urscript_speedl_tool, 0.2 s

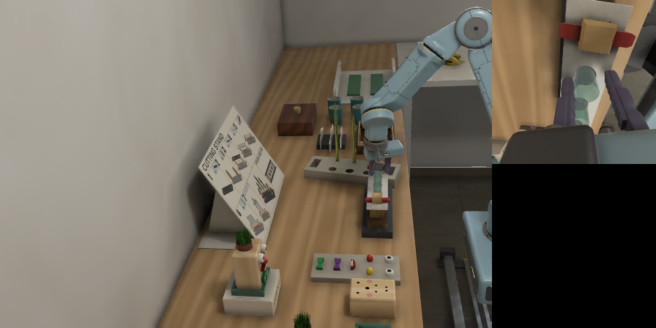R 287 838 1495, -2 99 15, 99 0 13, 33. Camera 959, -5 46 89, 99 11 0

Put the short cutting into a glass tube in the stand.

speedl(in_tool([0.008, -0.010, -0.021, 0.00, 0.00, 0.00]), a=5)
rq_move(137)
